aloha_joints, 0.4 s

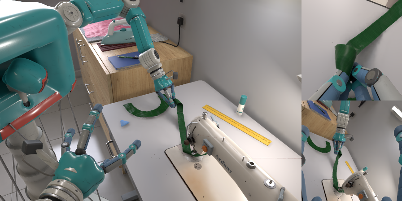R joints 37 26 -12 95 115 -78 32, 440 -77 1065, -18 98 -7, 98 19 2, 126, tips 0 -73 123, 72 0 123, 0 72 123, -72 0 123. L joints 34 90 -68 121 31 -29 -164, 423 402 825, 59 -16 -79, 36 -82 44, 0, tips 0 5 125, 7 0 128, 0 -6 128, -6 0 128. Torso joints 442. Camera 668 -322 1394, -35 73 -59, 90 43 0
[0.587, 1.573, -1.189, 2.116, 0.544, -0.506, -2.862, 0.00, 0.000, 0.005, 0.125, 0.007, 0.000, 0.128, 0.000, -0.006, 0.128, -0.006, 0.000, 0.128, 0.646, 0.455, -0.210, 1.656, 2.007, -1.359, 0.552, 1.00, 0.000, -0.073, 0.123, 0.072, 0.000, 0.123, 0.000, 0.072, 0.123, -0.072, 0.000, 0.123, 0.442]

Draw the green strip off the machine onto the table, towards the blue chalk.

[1.005, 1.637, -1.683, 1.949, 0.784, -0.288, -3.035, 0.00, 0.000, -0.017, 0.111, -0.028, 0.000, 0.106, 0.000, 0.028, 0.106, 0.027, 0.000, 0.106, 0.654, 0.461, -0.213, 1.659, 2.013, -1.354, 0.558, 1.00, 0.000, -0.073, 0.123, 0.072, 0.000, 0.123, 0.000, 0.072, 0.123, -0.072, 0.000, 0.123, 0.438]
